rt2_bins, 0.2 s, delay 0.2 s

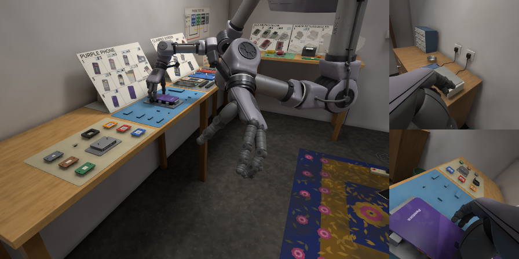R 491 -386 35, 0 1 -100, 58 81 1, 80, tips 15 -1 124, 25 94 125, 5 94 125, -11 40 65, -27 38 59. L 386 430 206, 60 28 -75, 47 -88 5, 96, tips 15 12 123, 26 -105 124, 5 -106 125, -16 -106 122, -40 -102 103. Base. Camera 497 785 457, -14 -87 -48, -99 17 -1

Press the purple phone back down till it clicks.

0 128 128 136 128 128 128 51 128 130 128 128 125 128 128 126 128 128 128 128 128 128 128 128 128 128 128 128 128 0 128 128 128 128 128 128 128 128 128 128 128 128 128 128 128 128 128 128
